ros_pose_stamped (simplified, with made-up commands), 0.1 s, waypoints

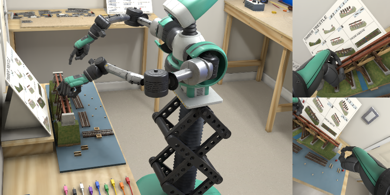R 504 -228 202, 0 1 -100, 100 -1 0, 0, tips 32 78 95, 29 110 121, 6 40 64, -10 38 59, -22 38 55. L 621 50 145, 35 3 -94, -94 -6 -35, 1, tips 17 -35 107, 18 -59 108, 6 -42 70, -10 -40 61, -22 -40 54. Base. Camera 777 1657 981, -28 -84 -46, -96 29 6
right_pose: {position: {x: 0.5042, y: -0.2280, z: 0.2020}, orientation: {x: -0.711, y: -0.703, z: -0.004, w: 0.001}}
right_gripper: {position: 0.0000}
right_thumb: {thumb_x: 0.0323, thumb_y: 0.0782, thumb_z: 0.0946}
right_index: {index_x: 0.0288, index_y: 0.1098, index_z: 0.1212}
right_middle: {middle_x: 0.0055, middle_y: 0.0400, middle_z: 0.0639}
right_ring: {ring_x: -0.0096, ring_y: 0.0378, ring_z: 0.0588}
right_little: {little_x: -0.0219, little_y: 0.0378, little_z: 0.0549}
left_pose: {position: {x: 0.6207, y: 0.0499, z: 0.1453}, orientation: {x: -0.720, y: 0.671, z: -0.119, w: 0.131}}
left_gripper: {position: 0.0014}
left_thumb: {thumb_x: 0.0173, thumb_y: -0.0345, thumb_z: 0.1066}
left_index: {index_x: 0.0183, index_y: -0.0593, index_z: 0.1081}
left_middle: {middle_x: 0.0064, middle_y: -0.0425, middle_z: 0.0698}
left_ring: {ring_x: -0.0097, ring_y: -0.0403, ring_z: 0.0606}
left_little: {little_x: -0.0218, little_y: -0.0401, little_z: 0.0544}
base: {forward: 0.0000, left: 0.0000, turn_left: 0.000}

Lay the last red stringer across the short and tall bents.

right_pose: {position: {x: 0.5043, y: -0.2281, z: 0.2016}, orientation: {x: -0.711, y: -0.703, z: -0.008, w: -0.005}}
right_thumb: {thumb_x: 0.0322, thumb_y: 0.0783, thumb_z: 0.0947}
right_index: {index_x: 0.0288, index_y: 0.1097, index_z: 0.1212}
right_middle: {middle_x: 0.0056, middle_y: 0.0400, middle_z: 0.0638}
right_ring: {ring_x: -0.0096, ring_y: 0.0378, ring_z: 0.0587}
right_little: {little_x: -0.0226, little_y: 0.0369, little_z: 0.0552}
left_pose: {position: {x: 0.6211, y: 0.0501, z: 0.1473}, orientation: {x: -0.719, y: 0.671, z: -0.121, w: 0.134}}
left_thumb: {thumb_x: 0.0172, thumb_y: -0.0348, thumb_z: 0.1066}
left_index: {index_x: 0.0176, index_y: -0.0597, index_z: 0.1088}
left_middle: {middle_x: 0.0064, middle_y: -0.0426, middle_z: 0.0720}
left_ring: {ring_x: -0.0097, ring_y: -0.0410, ring_z: 0.0638}
left_little: {little_x: -0.0209, little_y: -0.0395, little_z: 0.0571}
base: {forward: 0.0000, left: 0.0007, turn_left: 0.001}
